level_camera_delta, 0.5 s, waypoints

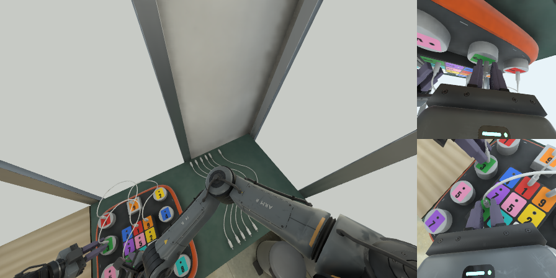R -309 726 -75, -68 72 18, 25 0 97, 19. L -450 735 -29, 43 76 48, -74 -1 67, 19. Base. Camera 1670, 0 82 57, 100 0 0

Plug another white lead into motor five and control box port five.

R540425492498500500500 L473418483500501501500 B500500500
